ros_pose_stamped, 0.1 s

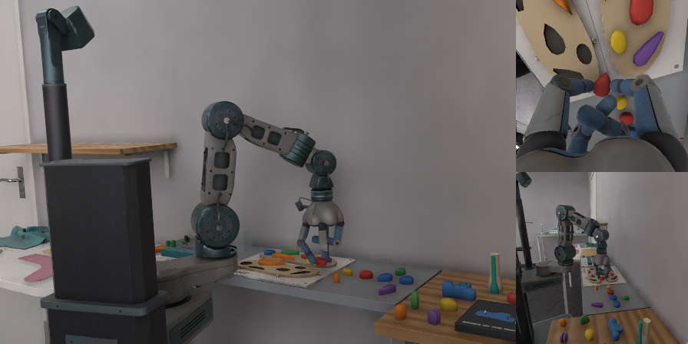R 354 -350 49, 0 -1 -100, 18 -98 1, 0, tips 0 -31 158, 31 0 158, 0 -23 98, 16 0 129. Base. Camera -1170 -703 464, 94 33 -11, 33 -94 -5
pose: {position: {x: 0.3538, y: -0.3495, z: 0.0493}, orientation: {x: 0.996, y: 0.089, z: 0.000, w: 0.006}}
gripper: {position: 0.0000}
thumb: {thumb_x: 0.0000, thumb_y: -0.0312, thumb_z: 0.1579}
index: {index_x: 0.0315, index_y: 0.0000, index_z: 0.1584}
middle: {middle_x: 0.0000, middle_y: -0.0235, middle_z: 0.0975}
ring: {ring_x: 0.0162, ring_y: 0.0000, ring_z: 0.1287}
base: {forward: 0.0000, left: 0.0000, turn_left: 0.000}

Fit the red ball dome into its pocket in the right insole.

pose: {position: {x: 0.3472, y: -0.3043, z: 0.0492}, orientation: {x: 0.973, y: 0.231, z: 0.001, w: 0.000}}
thumb: {thumb_x: 0.0000, thumb_y: -0.0298, thumb_z: 0.1575}
index: {index_x: 0.0297, index_y: 0.0000, index_z: 0.1583}
middle: {middle_x: 0.0000, middle_y: -0.0233, middle_z: 0.0986}
ring: {ring_x: 0.0172, ring_y: 0.0000, ring_z: 0.1276}
